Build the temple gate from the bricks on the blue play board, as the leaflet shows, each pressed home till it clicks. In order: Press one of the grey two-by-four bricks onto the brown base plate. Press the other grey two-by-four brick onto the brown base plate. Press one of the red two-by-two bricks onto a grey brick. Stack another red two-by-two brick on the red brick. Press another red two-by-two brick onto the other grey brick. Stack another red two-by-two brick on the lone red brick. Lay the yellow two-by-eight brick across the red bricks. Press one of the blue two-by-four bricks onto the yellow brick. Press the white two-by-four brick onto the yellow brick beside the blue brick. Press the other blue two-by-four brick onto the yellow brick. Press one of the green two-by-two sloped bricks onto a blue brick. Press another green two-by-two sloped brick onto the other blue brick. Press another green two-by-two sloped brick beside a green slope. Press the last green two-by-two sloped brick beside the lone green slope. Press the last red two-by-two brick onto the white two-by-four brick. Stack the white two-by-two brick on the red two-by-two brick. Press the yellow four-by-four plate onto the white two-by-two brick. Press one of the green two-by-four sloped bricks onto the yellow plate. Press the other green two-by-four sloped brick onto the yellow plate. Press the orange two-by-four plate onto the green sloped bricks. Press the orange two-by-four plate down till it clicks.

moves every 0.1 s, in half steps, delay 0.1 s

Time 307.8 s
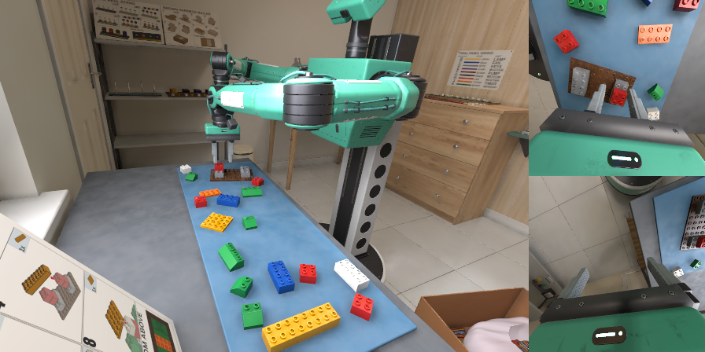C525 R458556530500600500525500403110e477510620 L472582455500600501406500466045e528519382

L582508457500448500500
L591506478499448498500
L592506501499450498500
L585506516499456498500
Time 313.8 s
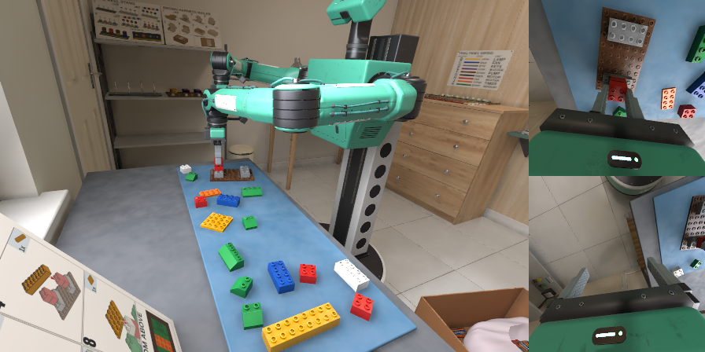C525 R458556530500600500525500403110e477511619 L466585463501600500518500402031e523522389

L503498505e498500504
L499500503e498502504
hold
L499500498
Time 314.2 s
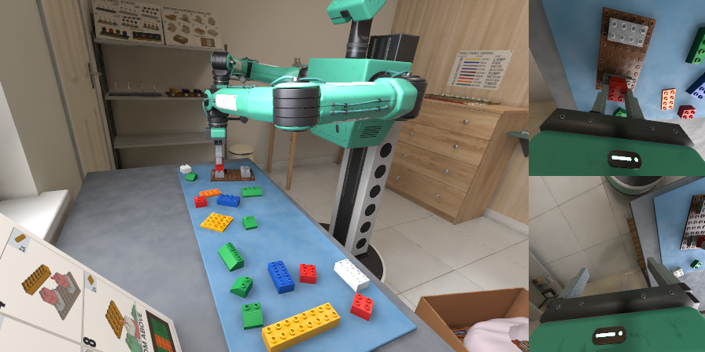C525 R458556530500600500525500403110e477510620 L466585464501600500517500402031e523521390

L502502496
L504506495
L505514497
L505522497
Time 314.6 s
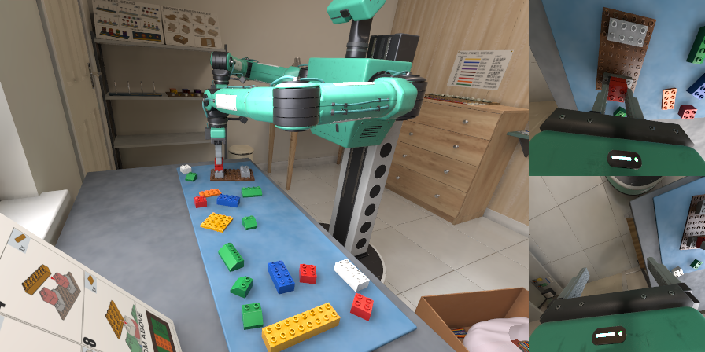C525 R458556530500600500525500403110e477510620 L466585464501600501517501402031e523522389

L505518497
hold
hold
L503508498
L502500499500500500500
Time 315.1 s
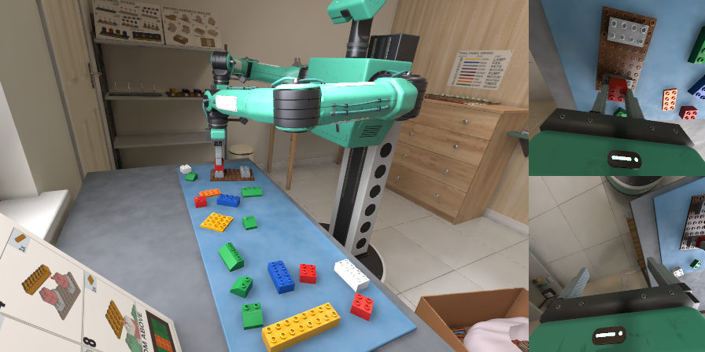C525 R458556530500600500525500403110e477510619 L466586464500600501517501402031e523522389

L502498499
L502498499500500500511
hold
hold
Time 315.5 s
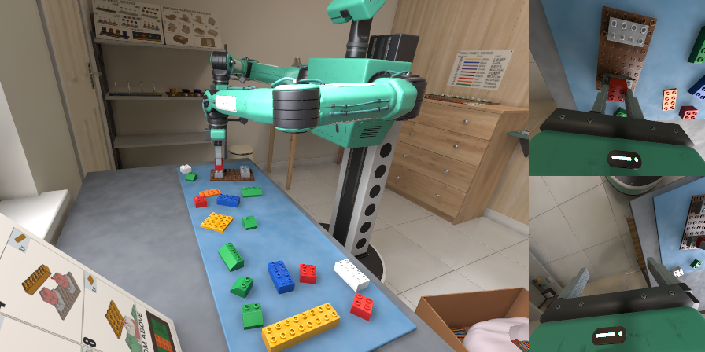C525 R458556530500600500525500403110e477510619 L466586464501600501517501402037e523522389

hold
L503494501
L503480501
L503464498
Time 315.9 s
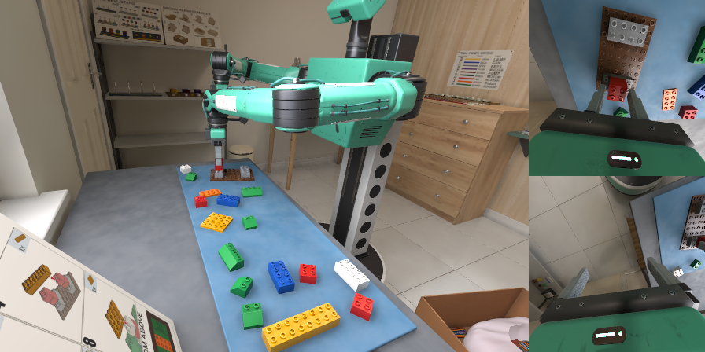C525 R458556530500600500525500403110e477510620 L466585464501600501517501402042e523522389

L502444492501498502500
L502432484e506462491
L500440471500496500500
L498460458500494500500
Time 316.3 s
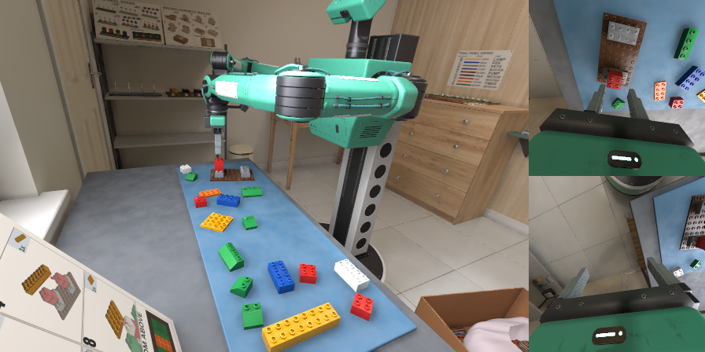C525 R458556530500600500525500403110e477511620 L466573461500600501519501402042e524516388

L497484437500492500500
L496506418500490500500
L496524404500488500500
L496536397497488499500e539518455
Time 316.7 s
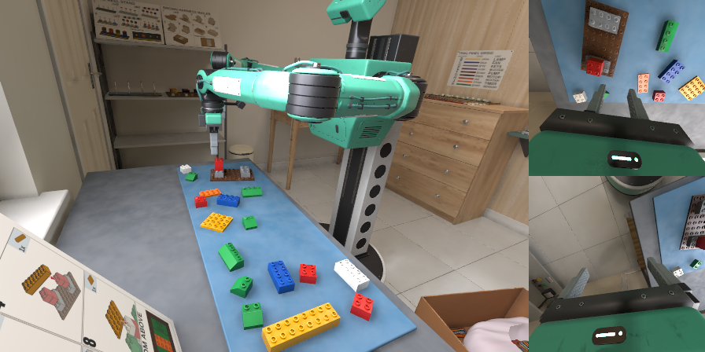C525 R458556530500600500525500403110e477511620 L465571446500600501525501403042e530514380

L495540395497488499500e537518458
L495538395500488500500e537518461
L495536402500488500500e534516468
L497532416498490501500
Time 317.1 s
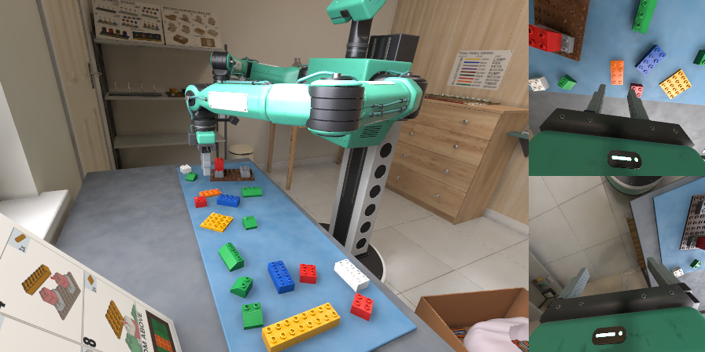C525 R458556530500600500525500403110e477510620 L463580423500600501534500406042e539518370

L498522436498492501500
L501514458
L500506478500498500500
hold
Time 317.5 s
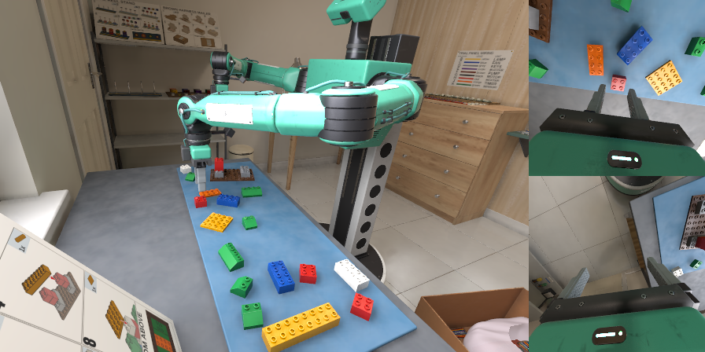C525 R458556530500600500525500403110e477511620 L462585410500600500539500408042e544521366

hold
hold
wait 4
L502510499
L501524497
